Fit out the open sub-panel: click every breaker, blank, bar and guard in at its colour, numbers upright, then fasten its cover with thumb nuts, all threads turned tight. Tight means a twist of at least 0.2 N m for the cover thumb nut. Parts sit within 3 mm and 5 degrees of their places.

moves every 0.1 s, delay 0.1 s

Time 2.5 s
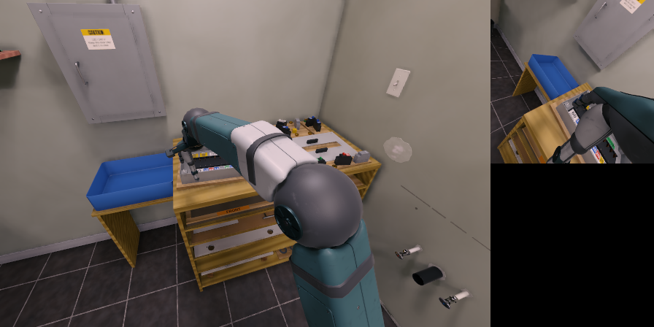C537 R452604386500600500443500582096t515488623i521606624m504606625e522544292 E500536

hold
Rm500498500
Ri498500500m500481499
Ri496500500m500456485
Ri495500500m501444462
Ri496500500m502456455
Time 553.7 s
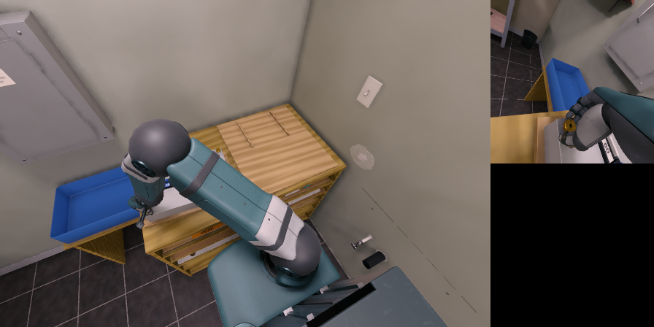C554 R398693331501600501407500538025t515527624i521567625m504567626e465563306 E476554

R493501483497500501500
R497501484
R504500493499500501500
R513499517503501500500
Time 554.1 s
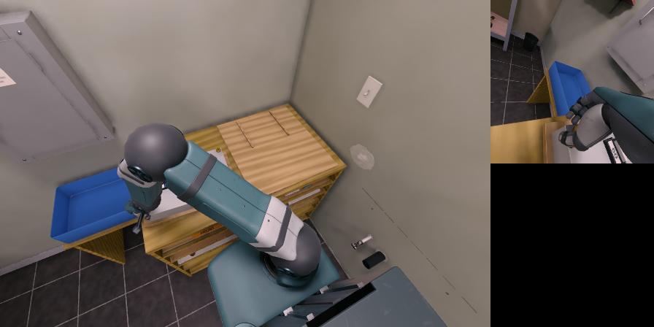C554 R397693326500600499407501538025t515527624i521567625m504567626e464563304 E476554

R517500538505500498500
R507501533504500497500m500497498
R493501513501500499500
R484500488498500501500
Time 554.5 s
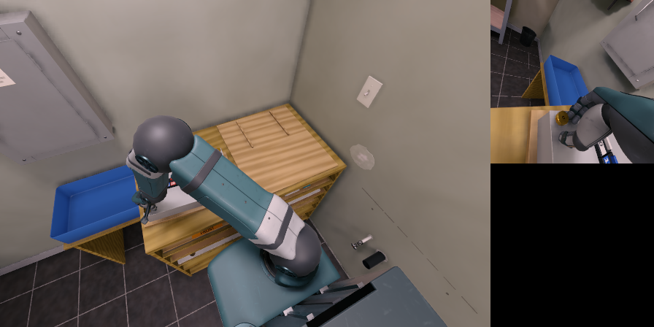C554 R399693336502600504408500538026t515527624i521568625m504567625e466563308 E476554

R485500471496500502500m500501500
R495499471496500502500
R506499482t505505500
R516500511502500499500t502502500
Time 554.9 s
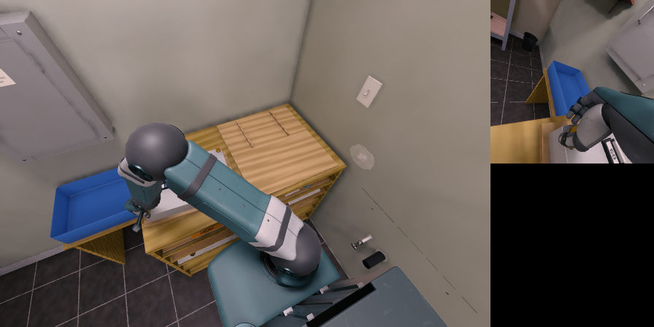C554 R396693327500600499408500538027t514525624i521568625m504567625e464564305 E476554

R519500535505500498500t501500500
R507501532m499497500
R493501513
R484500489498500501500m500499500
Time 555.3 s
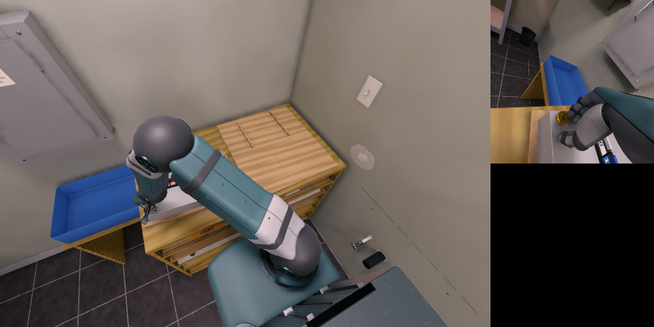C554 R400693336501600504408500538027t516526624i521569625m504568625e466563308 E476554

R484500472496500502500
R495499471496500502500t502502500
R506500481
R516500510502500499500
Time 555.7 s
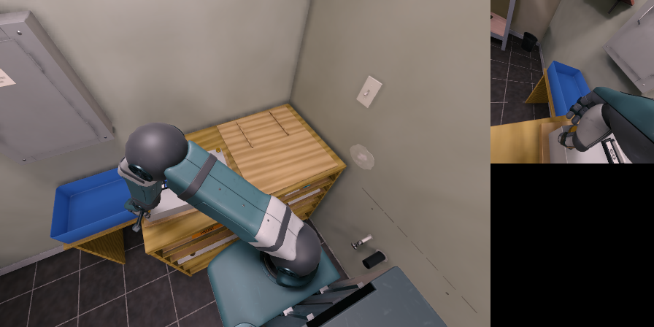C554 R395693328500600500408500538028t515524625i521568625m504567625e464564305 E476554

R519500535505500498500
R507500533504500498500
R493500514501500499500
R484500488498500501500
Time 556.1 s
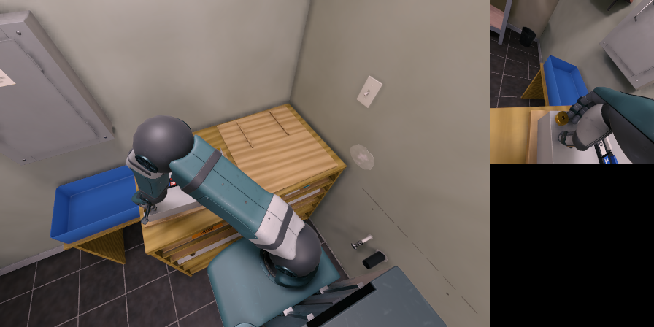C554 R399693336501600504408500538026t515526624i521568625m504567625e466563308 E476554

R484500471496500502500
R495500471496500502500
R506500482t504505499
R516500511502500499500t501502500
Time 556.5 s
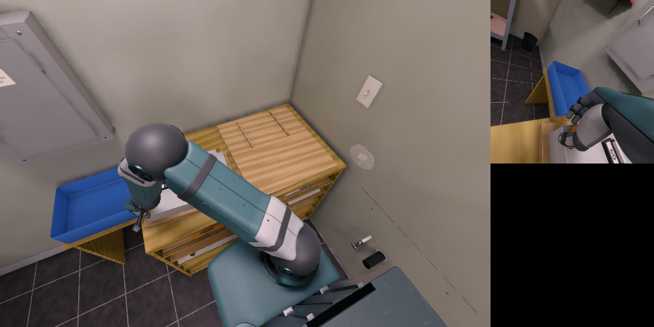C554 R395693328500600500407500538028t514525625i521568625m504567625e464564305 E476554

R519499535505500498500
R507500532
R493501513
R484500488498500500500
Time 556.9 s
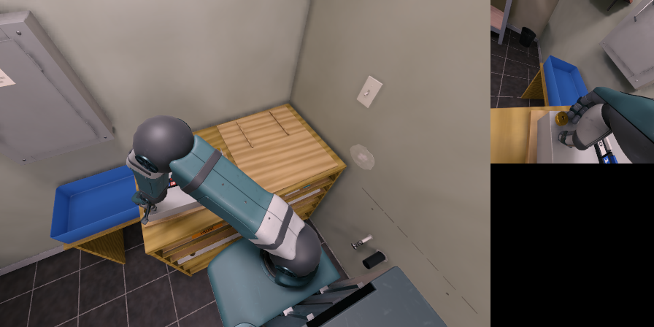C554 R400693336501600504408500538026t515527625i521568625m504568625e466563308 E476554

R484500472496500501500
R495500471496500502500
R506500482
R516500510502500499500
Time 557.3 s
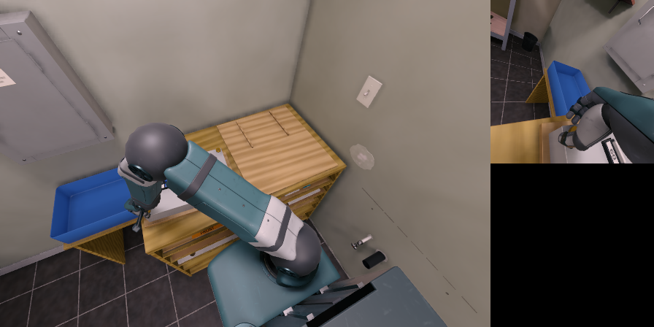C554 R396693327500600499407500538027t515526625i521568625m504567625e464564305 E476554

R519499535505500498500
R507500532
R493500514
R484500489498500501500
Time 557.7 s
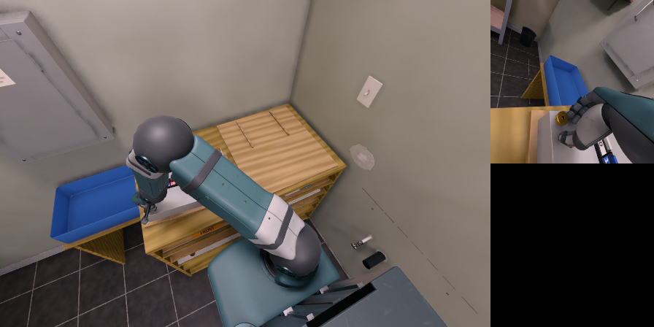C554 R399693336502600504408500538026t515527625i521568625m504567625e466563308 E476554

R484500471496500502500
R495500470496500502500
R506500482t504505499
R516500511502500499500t501501499
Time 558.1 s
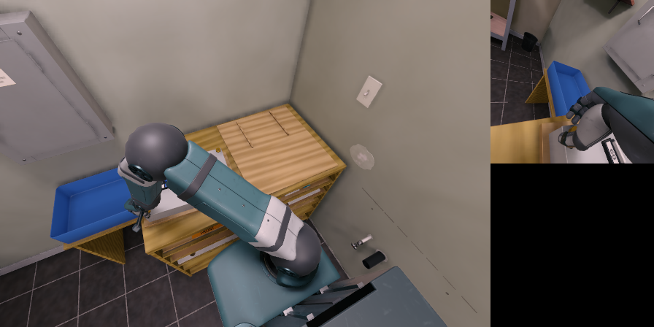C554 R395693328500600500408500538027t514525625i521568625m504567625e464564305 E476554

R519499535505500498500
R507500532
R494501516
R491500505
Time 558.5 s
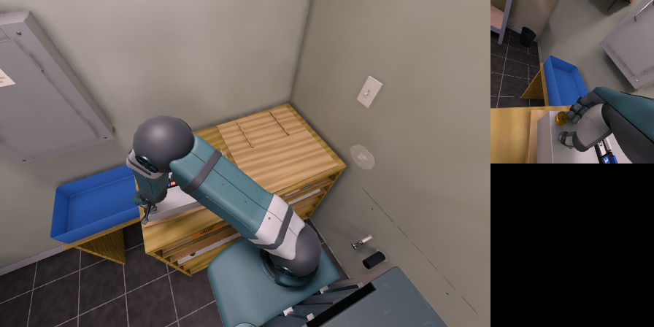C554 R399693336501600504408500538026t515526624i521568625m504567625e466563308 E476554

R496500501500500500500
R500500501
hold
R499500497
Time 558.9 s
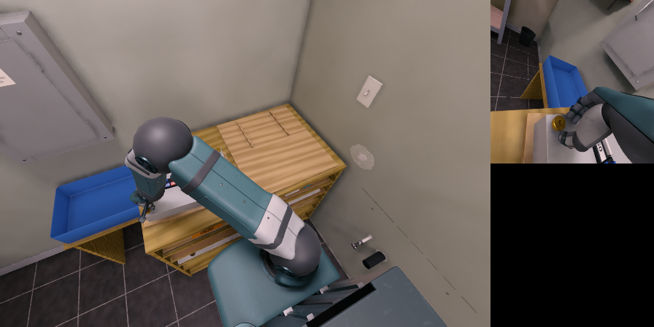C554 R398693337501600504408500538026t515526624i521568625m504567625e465564308 E476554

R493500483498500501500
R489500470496500502500
R496499470496500501500
R506499481t504505500
